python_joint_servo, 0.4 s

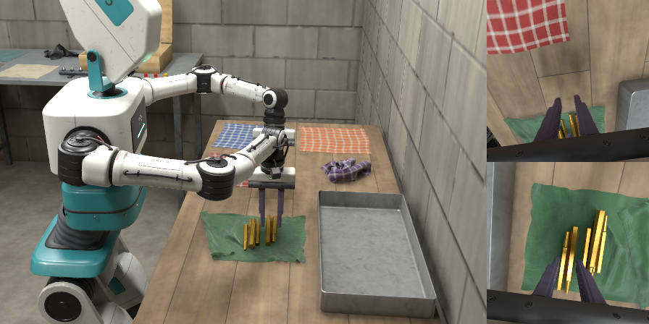R joints 83 5 -88 71 82 -89 -20, 500 17 34, 0 0 -100, -100 7 0, 36. L joints 88 45 -89 88 100 -81 -53, 509 187 77, -3 -25 -97, 100 -9 0, 28. Torso joints 334. Base. Camera 432 -1441 876, -1 91 -41, 100 1 0
right.servo_j([1.443, 0.089, -1.531, 1.239, 1.440, -1.555, -0.351])
right.gripper.move(0.036)
left.servo_j([1.538, 0.780, -1.557, 1.541, 1.753, -1.405, -0.920])
left.gripper.move(0.028)
torso.move(0.334)
base.move(0.000, 0.000, 0.000)

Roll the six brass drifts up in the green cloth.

right.servo_j([1.416, 0.085, -1.543, 1.226, 1.419, -1.531, -0.358])
right.gripper.move(0.039)
